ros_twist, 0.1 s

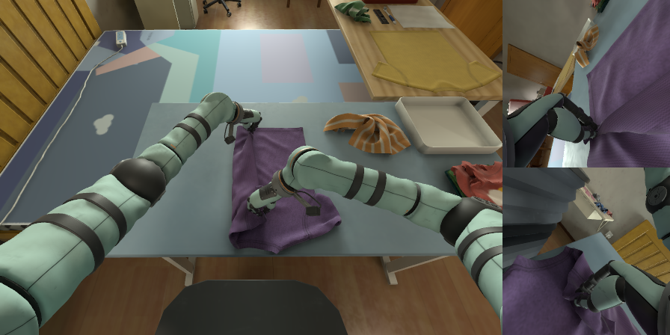R 357 -25 810, 0 0 -100, -13 99 0, 0, tips 13 30 105, 19 41 105, 7 44 106. L 658 -1 806, 27 0 -96, -41 90 -12, 0, tips 10 -33 105, 18 -38 104, 3 -42 106. Base. Head 0 50. Camera 127 -1 1371, 55 0 -83, 0 -100 0

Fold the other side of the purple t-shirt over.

right_twist: {linear: {x: 0.005, y: -0.026, z: -0.007}, angular: {x: 0.00, y: 0.00, z: 0.00}}
right_gripper: {position: 0.000}
right_thumb: {thumb_x: -0.008, thumb_y: -0.061, thumb_z: 0.045}
right_index: {index_x: 0.013, index_y: 0.060, index_z: 0.040}
right_middle: {middle_x: 0.003, middle_y: 0.032, middle_z: 0.012}
left_twist: {linear: {x: -0.004, y: -0.032, z: -0.006}, angular: {x: 0.00, y: -0.04, z: 0.00}}
left_gripper: {position: 0.000}
left_thumb: {thumb_x: -0.012, thumb_y: 0.062, thumb_z: 0.039}
left_index: {index_x: 0.010, index_y: -0.063, index_z: 0.034}
left_middle: {middle_x: -0.002, middle_y: -0.040, middle_z: 0.013}
cmd_vel: {linear: {x: 0.000, y: 0.000}, angular: {z: 0.00}}
head: {pan: 0.00, tilt: 0.00}
